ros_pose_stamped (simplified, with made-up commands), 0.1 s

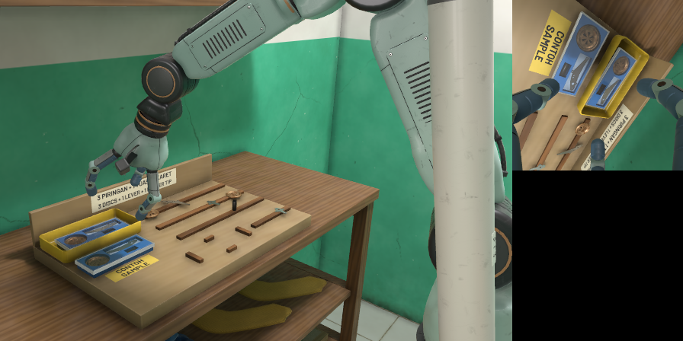R 529 163 155, 42 11 -90, 91 -2 42, 93, tips 0 -54 147, 48 28 147, -47 28 147. Base. Camera -170 662 515, 58 -74 -35, -78 -63 3
pose: {position: {x: 0.5287, y: 0.1631, z: 0.1552}, orientation: {x: 0.687, y: 0.691, z: 0.194, w: 0.112}}
gripper: {position: 0.0932}
thumb: {thumb_x: 0.0000, thumb_y: -0.0540, thumb_z: 0.1470}
index: {index_x: 0.0475, index_y: 0.0275, index_z: 0.1465}
middle: {middle_x: -0.0475, middle_y: 0.0277, middle_z: 0.1466}
base: {forward: 0.0000, left: 0.0000, turn_left: 0.000}

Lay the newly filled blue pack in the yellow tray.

finished: true
